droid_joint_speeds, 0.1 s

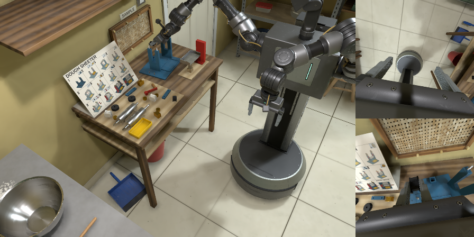R joints 20 130 -68 106 -32 -22 -10, 181 -870 231, 9 -74 -67, -99 -13 0, 24. L joints 142 -9 -136 84 -38 57 -172, 527 7 328, 0 0 -100, 0 -100 0, 110. Torso joints 688. Base. Camera 1380 197 1213, -54 -41 -73, -56 83 -5

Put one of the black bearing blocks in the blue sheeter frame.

[0.00, -0.15, -0.08, 0.02, 0.06, -0.18, 0.03, 1.00, 0.00, 0.02, 0.00, 0.02, 0.00, -0.01, 0.00, 0.00, 0.001, 0.000, 0.000, 0.00]
